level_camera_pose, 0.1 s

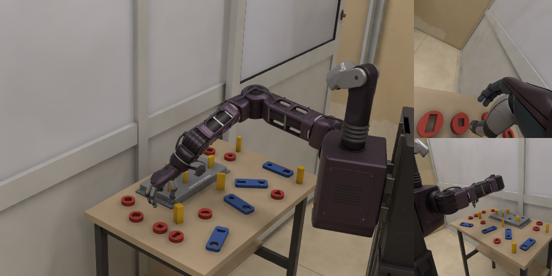R -85 947 1480, -1 100 0, -95 -1 -32, 33, tips 12 17 104, 20 62 105, 5 63 105, -9 34 55, -18 32 50. Base. Camera 1051, 2 44 90, 100 -5 0
R479737620499600500405499468033t500500500i500500500m500500500r500500500l500500500 B500500500

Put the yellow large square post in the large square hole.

R488739630500600500414500449033t500501500
